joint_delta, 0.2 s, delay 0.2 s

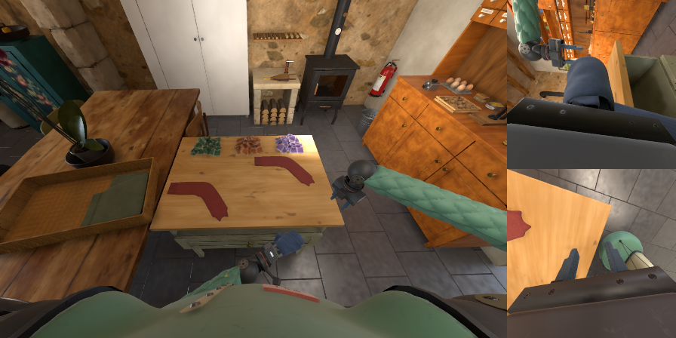R joints 19 69 -44 128 60 -85 110, 507 -375 933, 0 1 -100, -86 -51 0, 48. L joints -11 26 -56 119 -54 0 -39, 358 -157 880, 51 -86 1, 12 6 -99, 4. Torso joints 854. Base. Head 0 50. Camera 133 -4 1609, 64 0 -77, 0 -100 0

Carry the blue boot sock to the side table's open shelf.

L498499501501328500327496 B500500500
